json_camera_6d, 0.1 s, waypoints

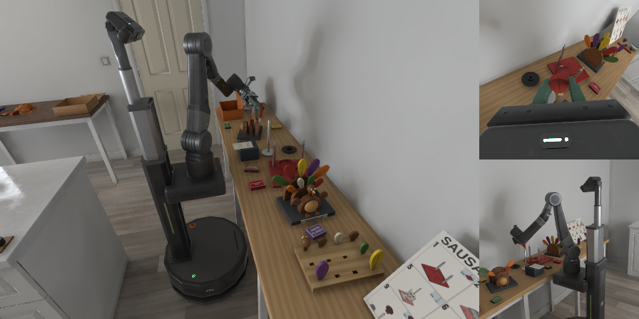R 118 -288 1309, 65 73 -21, -48 18 -86, 37. Base. Camera 744, -5 -84 -53
{"arm": {"position": [0.118, -0.288, 1.309], "rotation": [0.587, -0.659, -0.469, -0.482, 0.181, -0.857], "gripper": 0.037}, "base": [0.000, 0.000, 0.000]}

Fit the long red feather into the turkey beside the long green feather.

{"arm": {"position": [0.119, -0.303, 1.344], "rotation": [0.599, -0.670, -0.438, -0.447, 0.173, -0.878], "gripper": 0.000}, "base": [0.000, 0.000, 0.000]}
